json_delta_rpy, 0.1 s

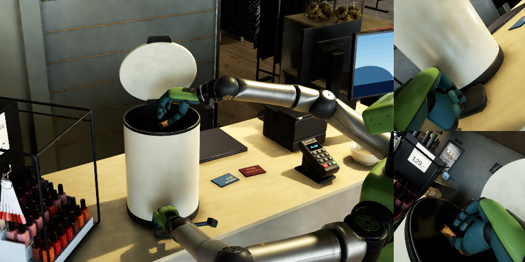R 732 162 356, 47 18 -86, 80 33 50, 19, tips 15 29 125, 21 63 126, 4 62 125, -12 61 121, -27 58 110. L 644 259 26, 41 -26 -88, -73 48 -48, 0, tips 21 -44 80, 17 -48 125, 6 -44 74, -10 -41 67, -22 -38 59. Camera -292 1381 1063, 54 -73 -43, -80 -60 1

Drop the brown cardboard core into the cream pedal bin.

{"right": {"grip": 0.34, "middle": {"middle_x": 0.0, "middle_y": 1.3, "middle_z": 0.4}, "ring": {"ring_x": 0.0, "ring_y": 2.0, "ring_z": 0.0}, "little": {"little_x": -0.5, "little_y": 2.9, "little_z": 0.0}}}
